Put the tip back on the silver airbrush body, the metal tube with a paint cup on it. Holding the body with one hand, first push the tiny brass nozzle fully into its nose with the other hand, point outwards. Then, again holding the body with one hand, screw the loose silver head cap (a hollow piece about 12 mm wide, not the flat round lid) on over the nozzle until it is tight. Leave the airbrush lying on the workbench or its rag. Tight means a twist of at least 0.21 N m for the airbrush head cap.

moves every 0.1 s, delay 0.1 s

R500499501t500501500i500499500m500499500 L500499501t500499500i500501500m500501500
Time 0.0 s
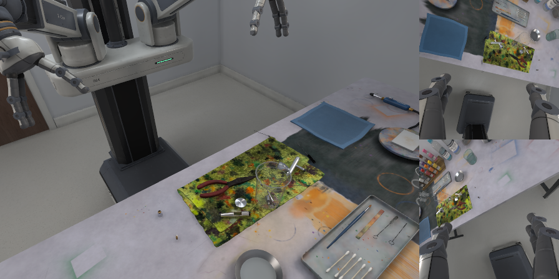C539 R408573374546582466411540476126t500425646i512574647m488574647e379533418 L536558438502593463432474431126t500575645i512426647m488426647e518512477

R501500500499498501500t500509500i500491500m500491500 L500500499500501499500t500491500i500509500m500509500
R504501498497495503500t500512500i500488500m500488500 L500502497501503498500t500488500i500512500m500512500
R508504495495491505500t500511500i500489500m500489500 L501505493502505497500t500489500i500511500m500511500
R512506493494487506500t500508499i500490499m500490499 L502508490502508496500t500492500i500511500m500511500
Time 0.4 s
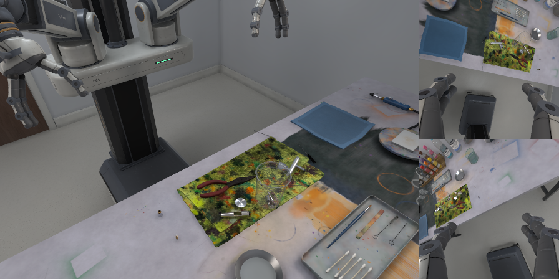C539 R409574373545582466411536471111t500435646i512564647m488564647e380533417 L536559437503593464430476433112t500565646i512436647m488436647e518513476

R513507491493485507500t500507500i500489500m500489500 L502510488502509495500t500493500i500511500m500511500
R513506491492485508500t500506500i500489500m500489500 L502510488502509495500t500494500i500511500m500511500
R513506491492485508500t500506500i500488500m500488500 L502510488502509495500t500494500i500511500m500511500
R514507491492485508500t500507500i500489500m500489500 L502509488502509495500t500494500i500511500m500511500
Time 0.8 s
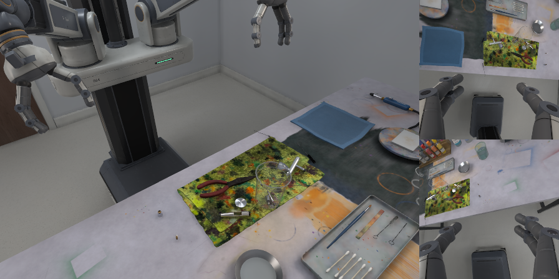C539 R415577369543584466417523450091t500443646i512551647m488551647e384534413 L537563432505594467421483441091t500557646i512449647m488449647e518515470

R513507491492484508500t500508500i500489500m500489500 L502509488503509495500t500493500i500511500m500511500
R513507492492484508500t500508500i500488500m500488500 L502510488503509495500t500492500i500511500m500511500
R513507492493485508500t500509500i500488500m500488500 L502510489502509495500t500491500i500512500m500512500
R514507492493485508500t500509500i500488500m500488500 L501509489502510495500t500491500i500512500m500512500
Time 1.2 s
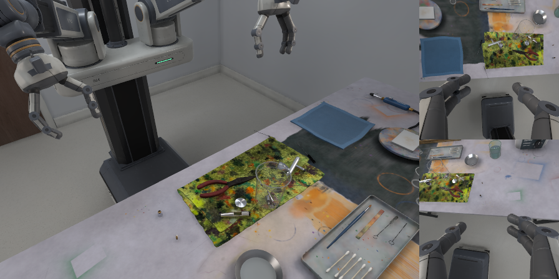C539 R420581365541585467429507430068t500452646i512538647m488538647e390536410 L538568426507595470413491452070t500549646i512461647m488461647e519518464

R514506491493484508500t500509500i500488500m500488500 L502509488502510495500t500491500i500512500m500512500
R513506491493484508500t500510500i500487500m500487500 L502510488502509495500t500491500i500513500m500513500
R513507491493484507500t500512500i500487500m500487500 L502510488502509495500t500489500i500512500m500512500
R513507492493484507500t500512500i500492500m500492500 L502510489502509495500t500488500i500506500m500506500
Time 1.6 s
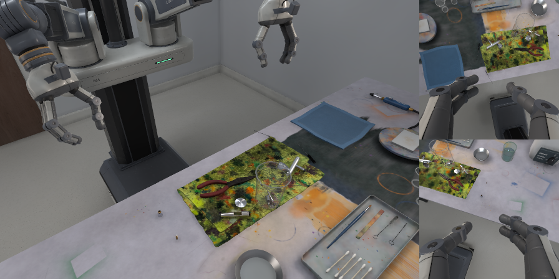C539 R426584362539586467444494417046t500462646i512525647m488525647e396538405 L539572422509595472407498463048t500539646i512474647m488474647e519522458

R513507492493484508500t500513500i500494500m500494500 L502509489502509495500t500487499i500504499m500504499
R514507492493484508500t500513500i500496500m500496500 L501509488503509495500t500487499
R514507491493484507500t500504499i500498499m500498499 L502509488503509494500t500495499i500506499m500506499
R513506491493484507500t500509497i500491497m500491497 L502510488502509494500t500488495i500512496m500512496
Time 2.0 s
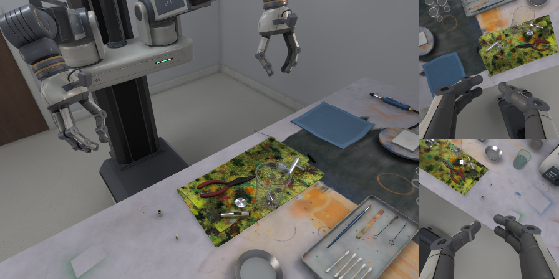C539 R432588357537587468469478407020t500479646i512516647m488516647e402540401 L540577416513596474403507477024t500523645i512481646m488481646e518525452

R513506491494484508500t500505500i500499500m500499500 L502510489502509495500t500497500i500501500m500501500
R513507492494484508500t500509498i500495499m500495499 L502509488502509495500t500489497i500505498m500505498
R514507492494484508500t500515494i500490496m500490496 L501509488502510495500t500502502i500494502m500494502
R513506492494484507500t500501500i500500499m500500499 L501509489502510495500t500503502
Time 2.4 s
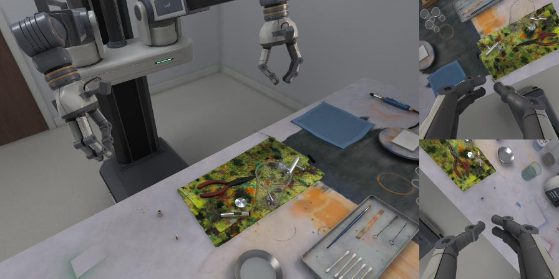C539 R438591353534588468495468405008t500486644i512511646m488511646e408542397 L542582411517595476402515491010t500515643i512487645m488487645e518529447

R513506491494484507500t500496503i500505502m500505502 L502509489502509495500
R513507491494484508500t500492504 L502510489503509495500
R514507491494484508500i500505502m500505502 L502510488503509495500
R514507491494484507500 L502509488502509495500
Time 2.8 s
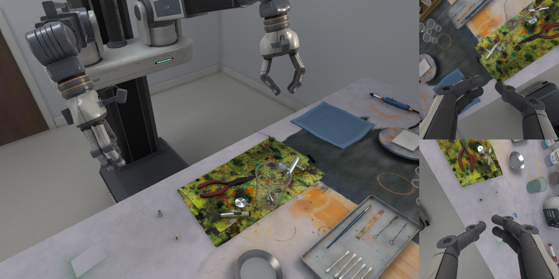C539 R444595349532589468520461410010t500485645i512513646m488513646e415544393 L543587406520595477403522505019t500519646i512483646m488483646e517533441

R514506492494483507500 L502509489502509495500
R513506492495483508500 L502510489502509495500
R513507492495484508500 L501510489502509495500
R513507491495484507500 L501509488502509495500
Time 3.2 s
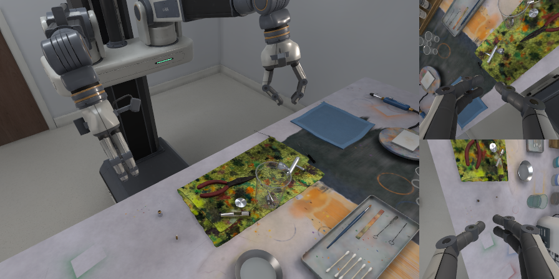C539 R450598345529590469545458421013t500485645i512514647m488514647e421546388 L544591400524594477406528519019t500519646i512483646m488483646e516537436

R514506491495483507500 L502509488502509495500
R513506491495483507500 L502509489502509495500
R513507492495483507500 L502509489502510494500
R514507492495483507500 L501509489502510494500
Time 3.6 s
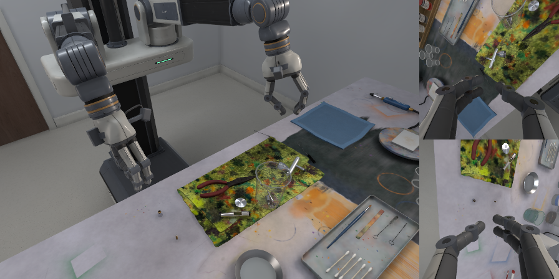C539 R455601342528591469565459436013t500484645i512514647m488514647e428549384 L545595396527593477411533530019t500519646i512483646m488483646e516542432

R514507491495483508500 L501510488502509495500
R514507491495483508500 L502511488503509495500
R513506491495484507500 L503514488503509495500
R514506491496484507500 L503519488502508496500
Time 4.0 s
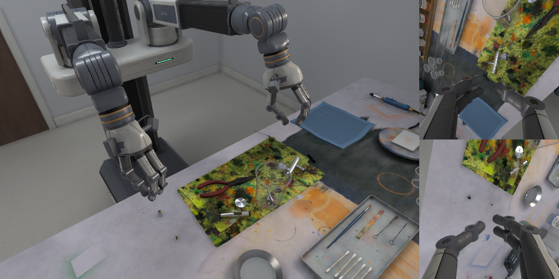C539 R462605338525592469584464460013t500484645i512514647m488514647e434551379 L546601390532592477420539545019t500519646i512483646m488483646e515546427

R514507491496483507500 L504523489501506497500
R514508491496483507500 L505526490501504497500
R514517490496485506500 L504528492
R514531487497489505500 L504529493
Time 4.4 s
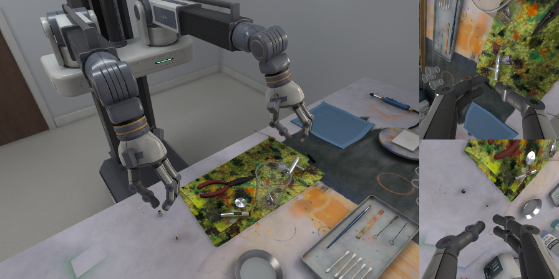C539 R468609333523593470594471483013t500484645i512514647m488514647e441554375 L548611385534591477426541552019t500519646i512483646m488483646e516555422

R512537487498493503500 L503525495
R508532490 L503519496
R504519495 L501510498
R501507499 L500504500
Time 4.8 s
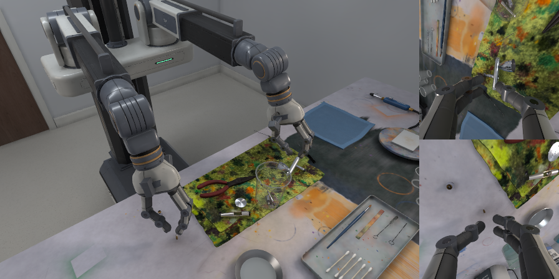C539 R472623328522593470596475492013t500484645i512514647m488514647e447565370 L550621383534591476426541552019t500519646i512483646m488483646e517564420

hold
hold
L500498501
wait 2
R499497501 L500497502
R499496501 L500496502
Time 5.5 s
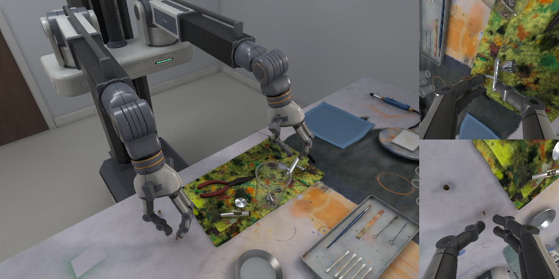C539 R472624328522593470596474492013t500484645i512514647m488514647e447567369 L550622383534591476426541552019t500519646i512483646m488483646e517566420

hold
hold
hold
L499510500
L498520501500501500500
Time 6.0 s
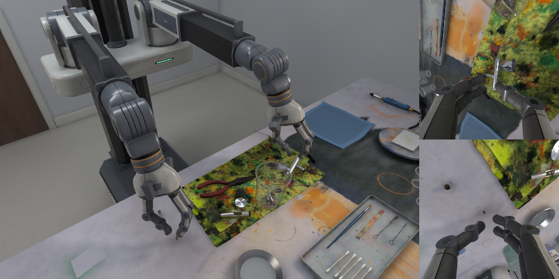C539 R472623328522593469596474492013t500484645i512514647m488514647e447567369 L550621383534591476426541552019t500519646i512483646m488483646e517565420

L498521501
L499514501
L499506501
hold
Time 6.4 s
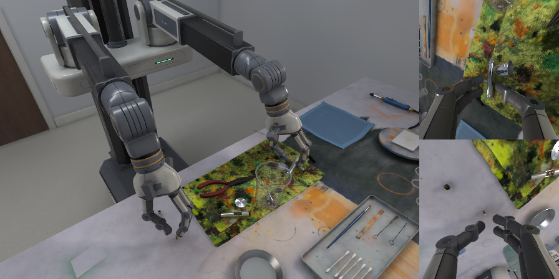C539 R472623328522593469596474492013t500484645i512514647m488514647e447567369 L550629383534591476426541553019t500519646i512483646m488483646e517572420

hold
L500500500t500495500i500504500m500504500
L500501500
Lt500495500i500504500m500504500
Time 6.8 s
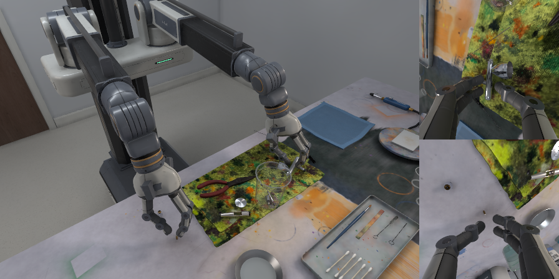C539 R472623328522593469596474492013t500484645i512514647m488514647e447567369 L549630383534591476426541553016t500517646i512484646m488484646e517572420

L500500501t500495500i500504500m500504500
Lt500495500i500504500m500504500
Lt500495500i500504500m500504500
Lt500499500i500505500m500505500
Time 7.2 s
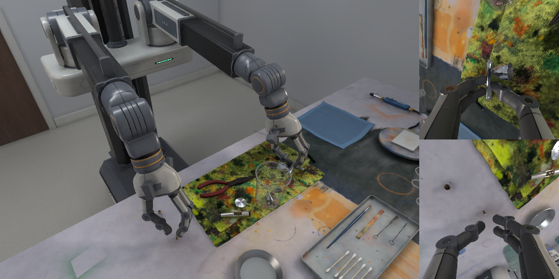C539 R472623328522593469596474492013t500484645i512514647m488514647e447567369 L550631383534591476426541553006t500511646i512488647m488488646e517573420

Li500499500m500502500
Lt500494498i500504499m500503499
Lt500492497i500505498m500504498
hold
hold
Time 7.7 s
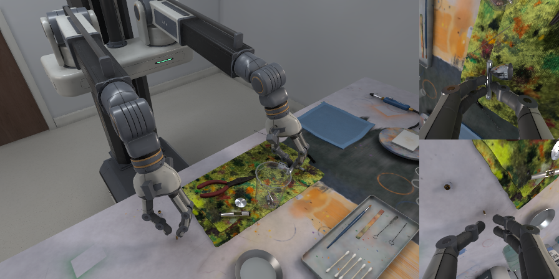C539 R472623328522593469596474492013t500484645i512514647m488514647e447567369 L550631383534591476426541553003t500510646i512489647m488490647e517573420

L499500500
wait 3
Lt500498499i500502499m500502499
Lt500501500i500501500m500501500
Lt500502500i500498500m500498500
Lt500503500i500497500m500497500
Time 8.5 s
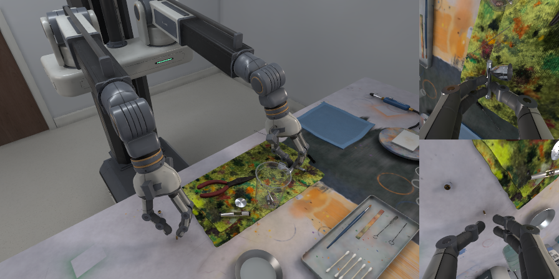C539 R472623328522593469596474492013t500484645i512514647m488514647e447567369 L549631383534591476426542553004t500510645i512489647m488490646e517573420

Lt500503500i500496500m500496500
Lt500506500i500495500m500494500
Lt500506500m500494500
Lt500506501i500499500m500497501
Lt500506501
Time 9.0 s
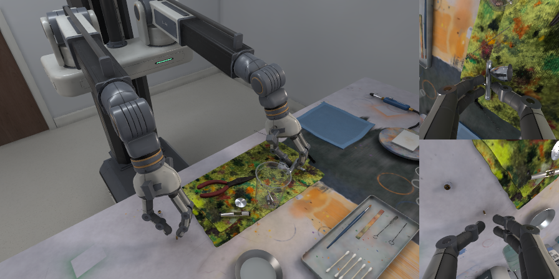C539 R472623328522593469596474492013t500484645i512514647m488514647e447567369 L549631383534591476426541553012t500514645i512484647m488485646e517573420

Lm500501500
L500500501t500506501
L500501501
Lt500505502
hold
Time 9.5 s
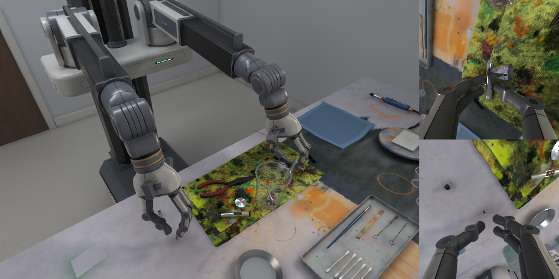C539 R472623328522593469596474492013t500484645i512514647m488514647e447567369 L549631383534591476426541553015t500516644i512484647m488484646e517573420

Lt500506502
Lt500506502
Lt500506503
Lt500507503
hold
Lt500503502i500503500m500502500
L499502501t500497501i500506500m500505500
Lt500496500
Lt500496500i500506499m500505500
Lt500496500i500501499m500505500
